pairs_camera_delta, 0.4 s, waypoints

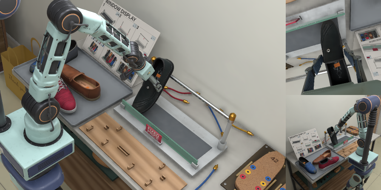R 36 -57 1813, 29 39 87, -69 -55 47, 84. Base. Camera 1380, 10 -72 -68

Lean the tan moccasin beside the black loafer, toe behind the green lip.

position x=-29 y=-27 z=-52 rotation rx=-0.4 ry=+0.1 rz=+2.7 grip=+17 | base forward=+0 left=+0 turn_left=+0.0
